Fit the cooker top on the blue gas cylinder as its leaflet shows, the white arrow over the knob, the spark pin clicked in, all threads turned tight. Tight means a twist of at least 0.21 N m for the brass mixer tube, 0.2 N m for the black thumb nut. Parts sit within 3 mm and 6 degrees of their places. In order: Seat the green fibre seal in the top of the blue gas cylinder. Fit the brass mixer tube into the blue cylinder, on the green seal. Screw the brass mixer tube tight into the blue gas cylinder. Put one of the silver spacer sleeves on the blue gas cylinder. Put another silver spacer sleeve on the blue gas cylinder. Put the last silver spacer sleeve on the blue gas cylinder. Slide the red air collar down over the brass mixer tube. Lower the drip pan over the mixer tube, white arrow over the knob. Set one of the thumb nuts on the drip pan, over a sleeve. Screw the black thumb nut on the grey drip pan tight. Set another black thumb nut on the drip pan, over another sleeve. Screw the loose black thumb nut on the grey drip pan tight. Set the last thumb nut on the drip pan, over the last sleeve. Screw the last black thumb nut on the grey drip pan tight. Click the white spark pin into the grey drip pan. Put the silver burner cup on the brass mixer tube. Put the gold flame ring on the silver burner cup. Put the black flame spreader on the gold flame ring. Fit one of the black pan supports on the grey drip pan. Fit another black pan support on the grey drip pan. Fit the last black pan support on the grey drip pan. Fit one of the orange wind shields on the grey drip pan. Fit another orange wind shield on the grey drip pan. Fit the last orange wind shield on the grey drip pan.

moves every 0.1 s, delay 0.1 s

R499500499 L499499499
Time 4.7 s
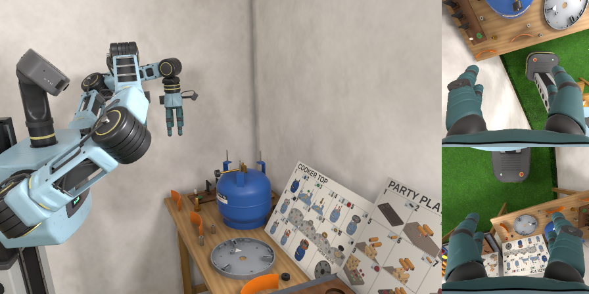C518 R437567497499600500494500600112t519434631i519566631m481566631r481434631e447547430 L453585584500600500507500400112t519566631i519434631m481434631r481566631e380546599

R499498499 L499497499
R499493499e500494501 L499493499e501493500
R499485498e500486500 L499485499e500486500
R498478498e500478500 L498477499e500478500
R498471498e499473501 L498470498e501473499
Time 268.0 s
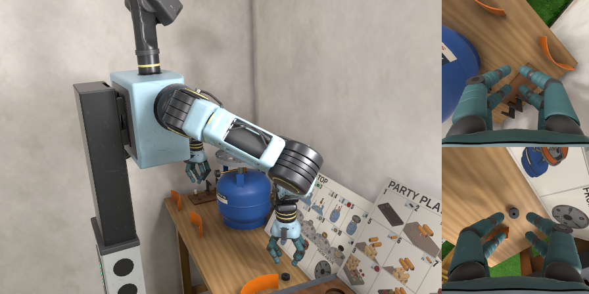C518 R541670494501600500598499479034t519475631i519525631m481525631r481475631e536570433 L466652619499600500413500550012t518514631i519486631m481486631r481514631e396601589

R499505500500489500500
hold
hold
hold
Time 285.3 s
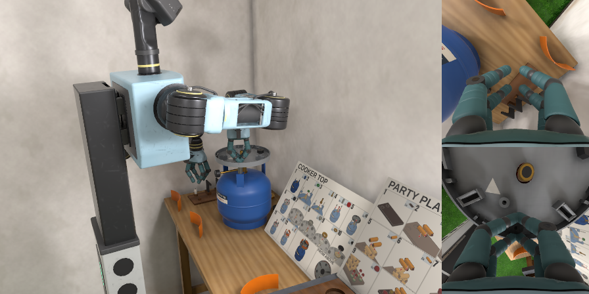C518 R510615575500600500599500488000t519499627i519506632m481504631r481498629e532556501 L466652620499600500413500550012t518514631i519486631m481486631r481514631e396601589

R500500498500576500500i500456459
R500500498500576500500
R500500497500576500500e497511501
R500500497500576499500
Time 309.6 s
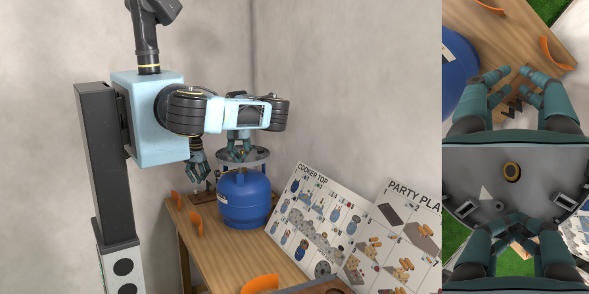C518 R511616575500600500590500457000t519500627i519507632m481502629r481496630e532558501 L466652620499600500413500550012t518514631i519486631m481486631r481514631e396601589

R500499498500576499500
R500499498500576499500
R500499498500576499500e497509500
R500499498501576500500
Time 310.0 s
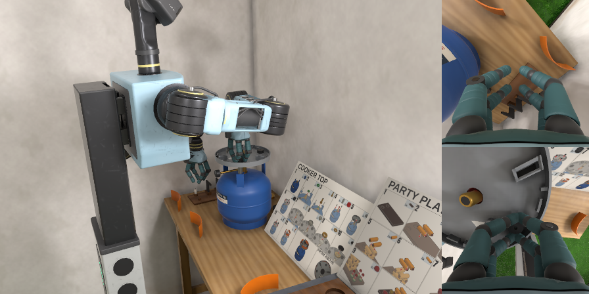C518 R511616575500600499527499404000t519500627i519507632m481502629r481496630e531560501 L466652620499600500413500550012t518514631i519486631m481486631r481514631e396601589

R500499498501576500500
R500499498500576500500
R500499498500576500500
R499499498500575500500
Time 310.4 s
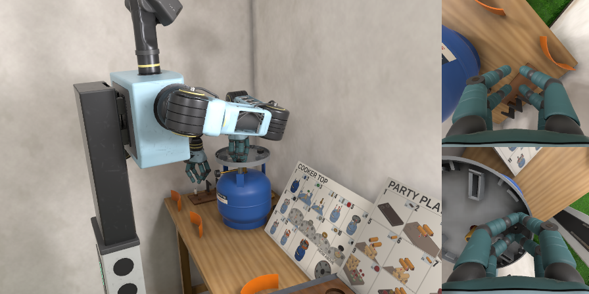C518 R511616575500600500453500412000t519500627i519507632m481502629r481496630e531562501 L466652620499600500413500550012t518514631i519486631m481486631r481514631e396601589

R499499498500575500500e495512500
R499499498500575500500
R499499498500576500500t499521485
R499499498500576500500
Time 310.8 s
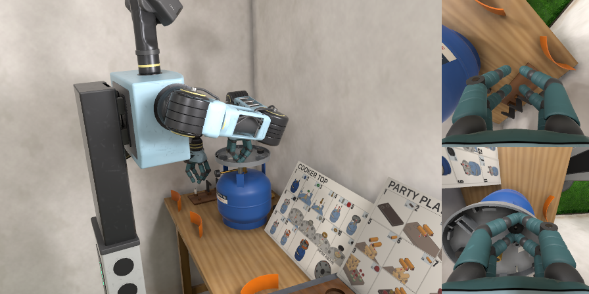C518 R511616575500600500403500477000t519501626i519506631m481502629r481496630e529566501 L466652620499600500413500550012t518514631i519486631m481486631r481514631e396601589

R499499498501576500500
R499499498501563500500
R499499498500540500500
hold
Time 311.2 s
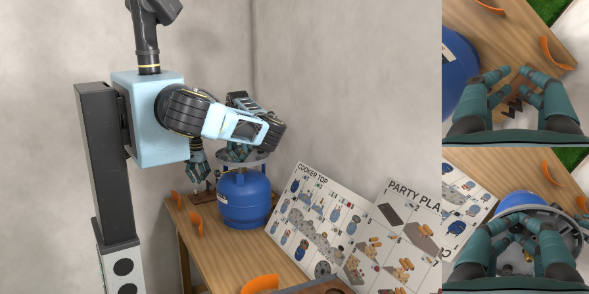C518 R511616575500600500422500563000t519501626i519508632m481502629r481496630e528570500 L466652619499600500413500550012t518514631i519486631m481486631r481514631e396601589

hold
hold
Rr500539464
Rt499521486i500458463m500464467r500539465
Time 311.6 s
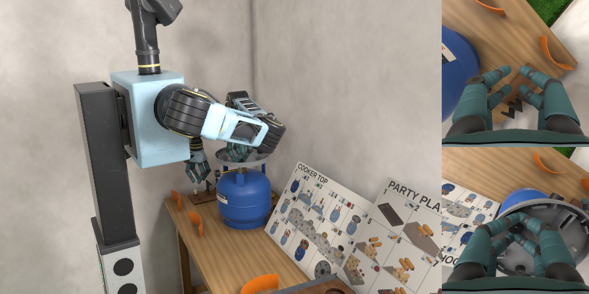C518 R511616575500600500428500569000t519501626i519508632m481502629r481496630e527570501 L466652619499600500413500550012t518514631i519486631m481486631r481514631e396601589

R499498499t499513492i500467474m500472479r500530477
R499496499t500498501i500487492m500493495r500509494
R499494499t500486505i500505499m500511502r500492501
R500491500501496500500t500485505i500508500m500513502r500490501
R500490499501477500500t499487504i500510501m500514503r500489502e502495500
R500491497500454500500t499492502m500508502r500493501e503492501
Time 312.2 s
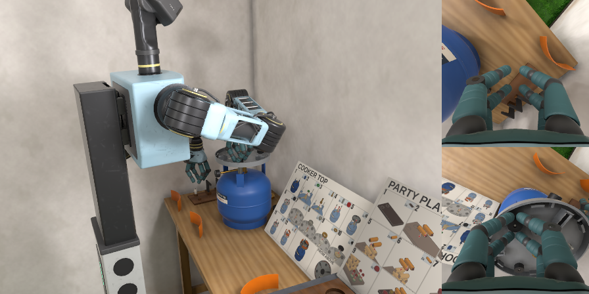C518 R511614575500600500426500568006t519489630i519511631m481510630r481489631e527570501 L466652620499600500413500550012t518514631i519486631m481486631r481514631e396601589

R499494497500436500500t500497500i500503500r500497500
R499496498500428499500m500501500
R499498499500426500500t500501500
R499499499500426500500t500501500
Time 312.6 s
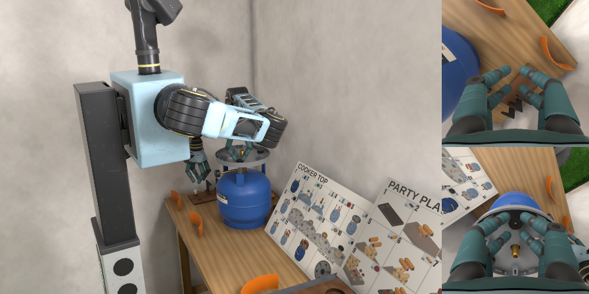C518 R511612575500600500400500495015t519484631i519515631m481515631r481485631e529566501 L466652619499600500413500550012t518514631i519486631m481486631r481514631e396601589

R500499498500426500500
R500499498500425500500i500499500
R500500498500425500500
R500500499500425500500
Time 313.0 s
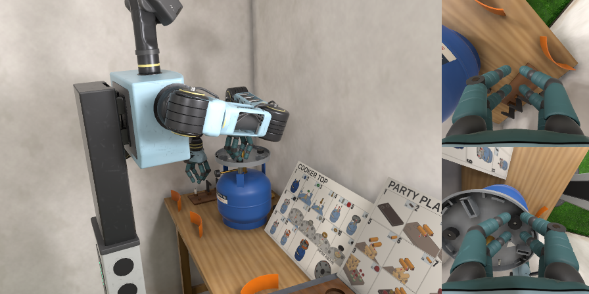C518 R511612575500600500438499422014t519485631i519515631m481515631r481485631e531561501 L466652619499600500413500550012t518514631i519486631m481486631r481514631e396601589

R500500499500426500500e501495501
R499499499500426500500
R499499498500425500500
R499499498500425500500
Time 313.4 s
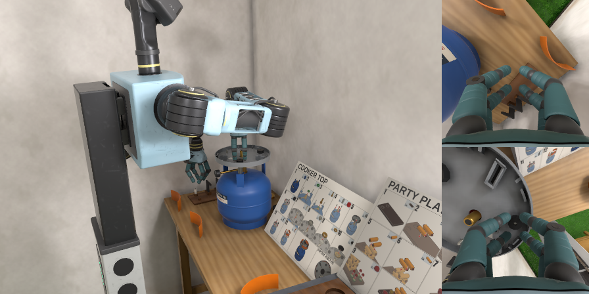C518 R511612575500600499518499402013t519485631i519514631m481515631r481485631e531559501 L466652619499600500413500550012t518514631i519486631m481486631r481514631e396601589

R499499498500425500500
R500499498501426500500
R500500499501425500500
R500499499500425500500
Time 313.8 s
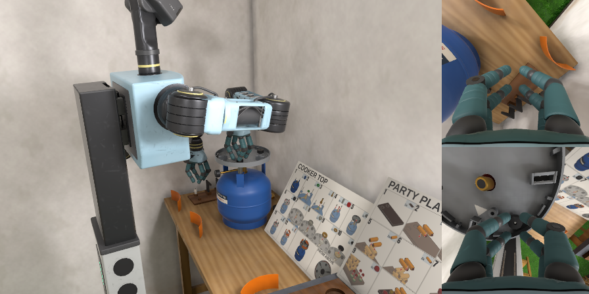C518 R511612575500600500586500448013t519485631i519514631m481515631r481485631e532556501 L466652619499600500413500550012t518514631i519486631m481486631r481514631e396601589

R499500499500425500500
R499501499500426500500
R500503498500426500500
R500506498500426500500
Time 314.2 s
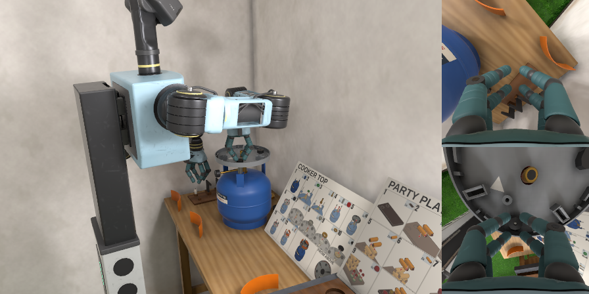C518 R511612575500600500598500520013t519485631i519514631m481515631r481485631e532555501 L466652619499600500413500550012t518514631i519486631m481486631r481514631e396601589

R499507498500425500500
R500508498500429500500r500501500
R501508499500449500500
R502507499500472500500
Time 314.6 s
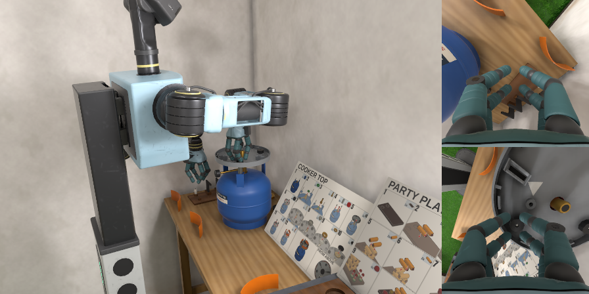C518 R510614575500600500552500586013t519485631i519514631m481515631r481487630e533553502 L466652619500600500413500550012t518514631i519486631m481486631r481514631e396601589

R501502499r500498502
Rr500498501
Rr500498501
hold
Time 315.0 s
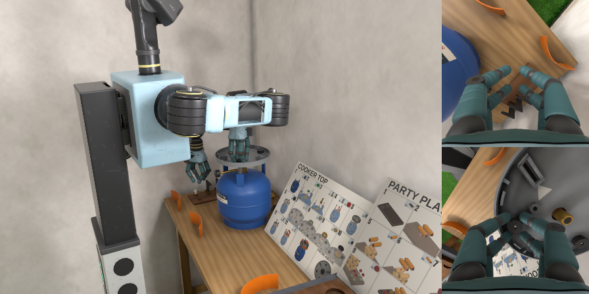C518 R511615575500600500538500593013t519485631i519514631m481515631r481487631e532553502 L466652620499600500413500550012t518514631i519486631m481486631r481514631e396601589

Rt500505500i500495500m500495500r500504500
hold
R499500498t500505500i500495500m500495500r500505500
Rt500505500i500495500m500495500r500505500e499505500
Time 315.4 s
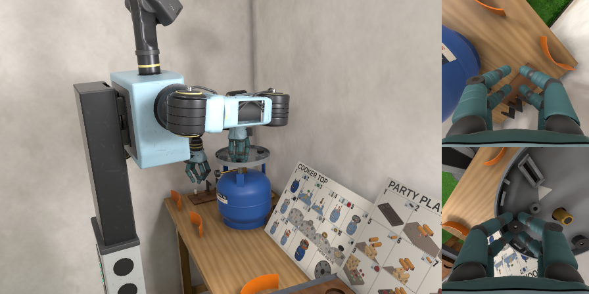C518 R511615575500600500538500592005t519490631i519511631m481511631r481490631e532553502 L466652619499600500413500550012t518514631i519486631m481486631r481514631e396601589

Rt500505500i500499500m500495500r500505500
Rt500505500i500501500m500495500r500505500
R500500499t500505497i500490496m500490496r500509496
Rt500516490i500472483m500474483r500525484
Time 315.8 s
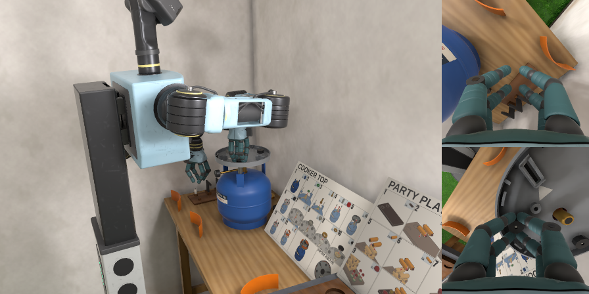C518 R511615575500600500538500592000t519494631i519510631m481508632r481494631e532555501 L466652619499600500413500550012t518514631i519486631m481486631r481514631e396601589

Rt500525482i500460468m500461468r500537469
R499500499t500522485i500467475m500467474r500532475
R499499498500513500500t500520488i500470479m500470478r500529479
R499499498500536500500
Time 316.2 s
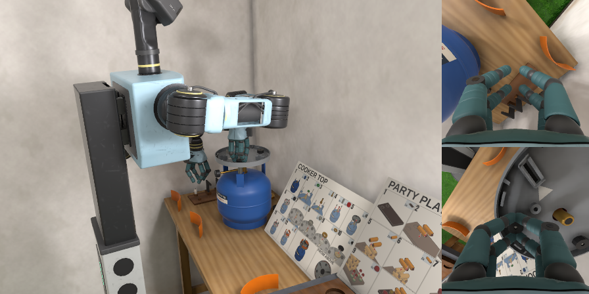C518 R511616575500600500538500592000t519496629i519505629m481506630r481496630e532555501 L466652619499600500413500550012t518514631i519486631m481486631r481514631e396601589

R499499499501558500500
R499499499501571500500
R499499498501576500500t499522486i500467475m500466474r500532475
R500499498500577500500t499524483i500464470m500463469r500535470
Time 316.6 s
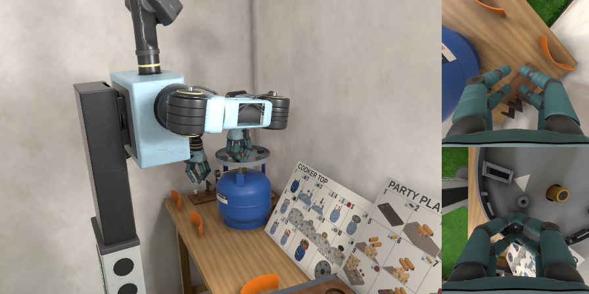C518 R511616575500600500590500543000t519496629i519505629m481506630r481496630e532556501 L466652619499600500413500550012t518514631i519486631m481486631r481514631e396601589

R500500498500577500500t499527481i500461466m500460465r500538466
R500499498500577500500
R499499498501577500500r500536467e498509500
R499499498500578500500
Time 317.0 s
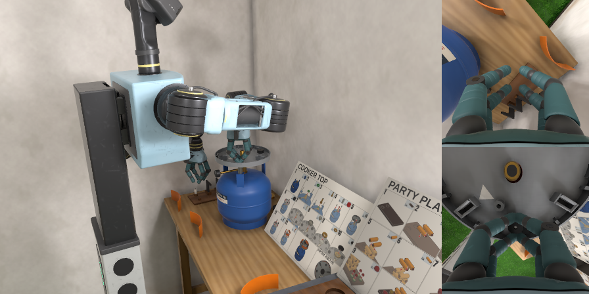C518 R511616575500600500591500458000t519496629i519505629m481505630r481498629e532558501 L466652620499600500413500550012t518514631i519486631m481486631r481514631e396601589

R499499498500578500500m500461465
R500499498500577500500r500535468
R499499498500577499500
R499499498500577500500
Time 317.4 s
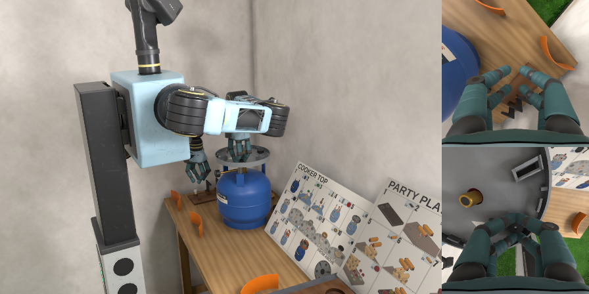C518 R511616575500600500536500407000t519496629i519505629m481505630r481499628e531560501 L466652620499600500413500550012t518514631i519486631m481486631r481514631e396601589

R499499498500578500500r500534469e496511501
R499499498500577500500
R499499498500577500500
R499499498500577500500m500460464
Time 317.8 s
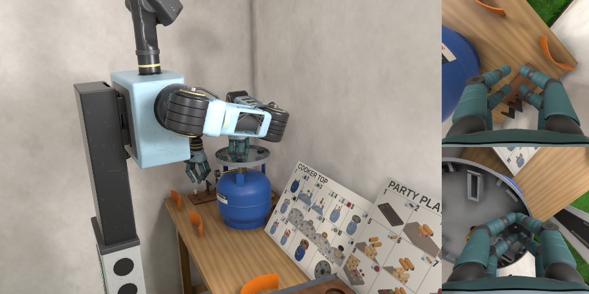C518 R511616575500600500452499413000t519496629i519505629m481506631r481499628e530563501 L466652620499600500413500550012t518514631i519486631m481486631r481514631e396601589

R499500498500578500500
R499500498500578500500e494513500
R500500498500565500500
R500500498500541500500t500523485i500466474m500463471r500528478
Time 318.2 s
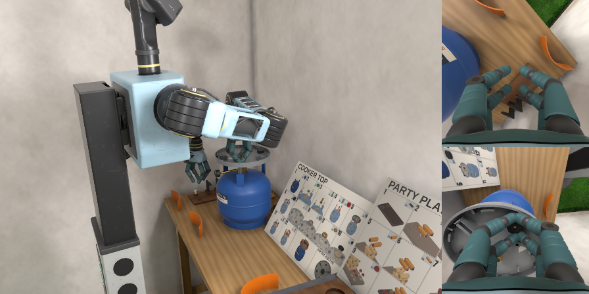C518 R510616575499600500401499490000t519497629i519503629m481509632r481502626e529568501 L466652619499600500413500550012t518514631i519486631m481486631r481514631e396601589

Rt500521487i500469477m500463472r500525481
Rt500523484i500467472m500459467r500528477
Rt500526481i500464467m500456462r500530473
hold
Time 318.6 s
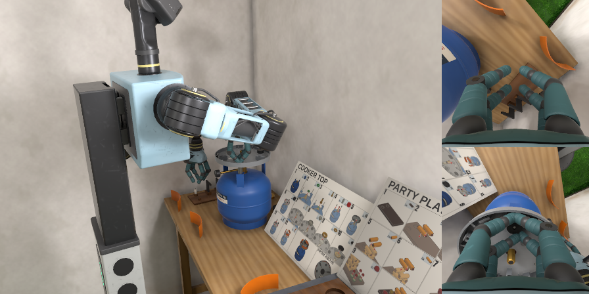C518 R510616575499600500400499506000t519496629i519503629m481509632r481503626e528569501 L466652620499600500413500550012t518514631i519486631m481486631r481514631e396601589

R501499498i500464468m500457462
R501498498t499517489i500474480m500467475r500519485
R501496498t499497498i500498496m500491493r500496500
R501494498t499482502i500518502m500511499r500477505
R501491498t500481503i500520503m500513500r500475506
R500491498t500485503i500519504
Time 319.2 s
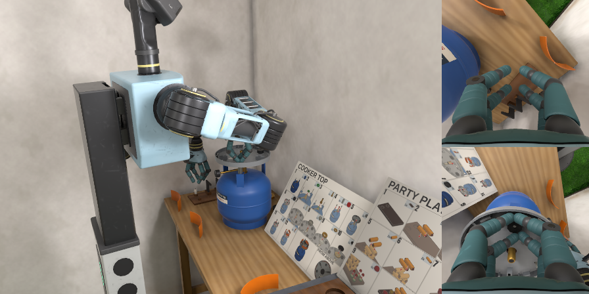C518 R511614575499600500400499506014t519483630i519513630m481516631r481488629e529568501 L466652619499600500413500550012t518514631i519486631m481486631r481514631e396601589

R499491499500496499500t500494501r500488502
R498493500498477499500i500507501m500503500
R497496501497455499500r500498500
R497498501495438499500i500501500
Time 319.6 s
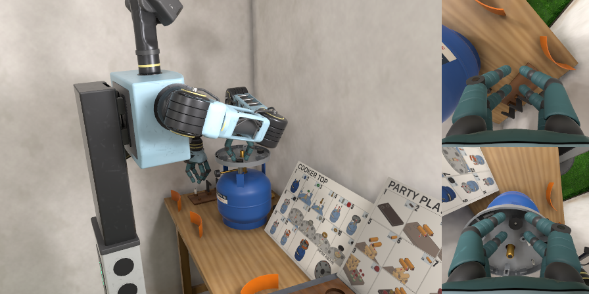C518 R511612575500600499400500494030t519477631i519523631m481523631r481477631e529567501 L466652619499600500413500550012t518514631i519486631m481486631r481514631e396601589

R498499502495431498500
R498498502495429497500
R498498501496428496500e499488506
R498498500497428495500
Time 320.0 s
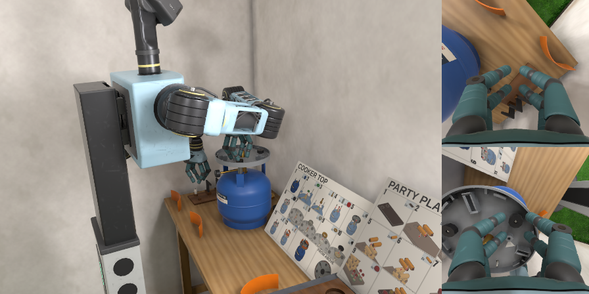C518 R510612576505600495433500426031t519477631i519524631m481523631r481477631e528561504 L466652620499600500413500550012t518514631i519486631m481486631r481514631e396601589

R498499500498428495500
R497499500499428494500
R498499500500429494500
R498499500501429495500
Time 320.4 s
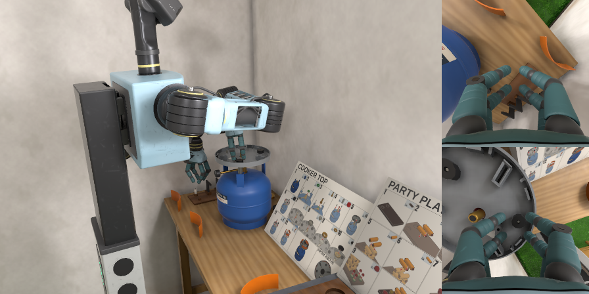C518 R510612577514599502518500402031t519477631i519524631m481523631r481477631e530557504 L466652619499600500413500550012t518514631i519486631m481486631r481514631e396601589

R498499500502428495500
R499499500503428496500
R499499500504428497500e514499479
R499499500505428498500
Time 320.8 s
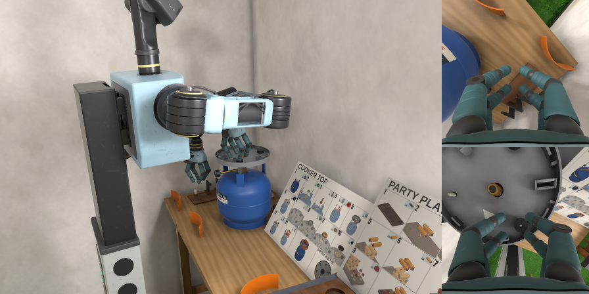C518 R509612577512598515578500438031t519477631i519524631m481523631r481477631e533554500 L466652619499600500413500550012t518514631i519486631m481486631r481514631e396601589

R499499500505428499500
R499499501506428500500
R500499501506432500500
R500502501505451501500
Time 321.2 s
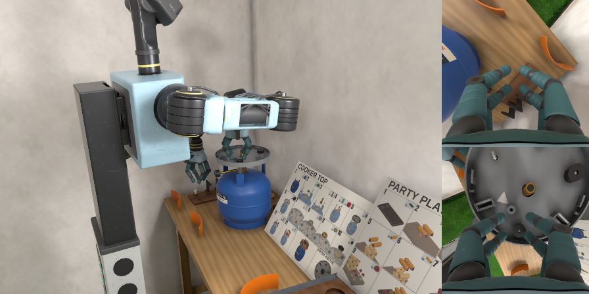C518 R509611578494597524597500524031t519477631i519524631m481523631r481477631e538555493 L466652619499600500413500550012t518514631i519486631m481486631r481514631e396601589

R500504500
R500507499501490500500
R499507499
R499506499
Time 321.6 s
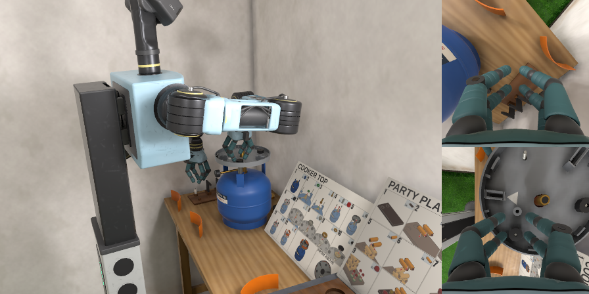C518 R509613579487596525589500546031t519477631i519524631m481523631r481477631e538556492 L466652619499600500413500550012t518514631i519486631m481486631r481514631e396601589

R499505499
hold
hold
hold
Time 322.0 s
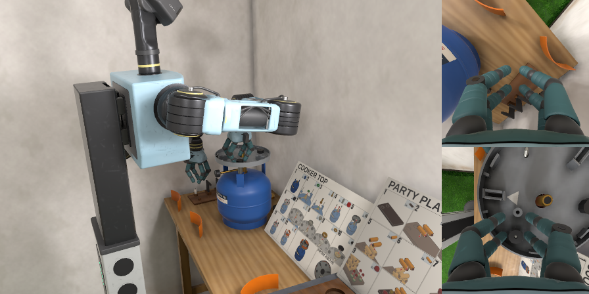C518 R509615579487596525589500546031t519477631i519524631m481523631r481477631e538557492 L466652619499600500413500550012t518514631i519486631m481486631r481514631e396601589

hold
Rm500489500r500510501
Rm500482494r500518494
Rm500487496r500518494
Rm500490500r500518494
R499499498m500482493r500518493
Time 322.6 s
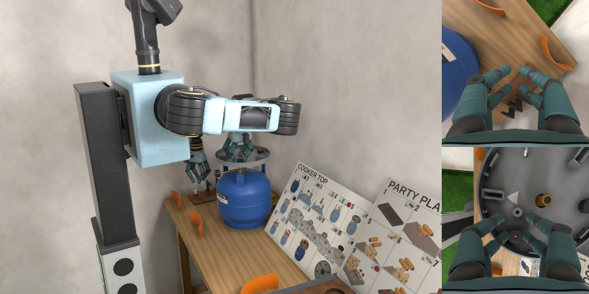C518 R509615579488596525589500546031t519477631i519524631m481519631r481482631e538557492 L466652619499600500413500550012t518514631i519486631m481486631r481514631e396601589

hold
hold
hold
hold
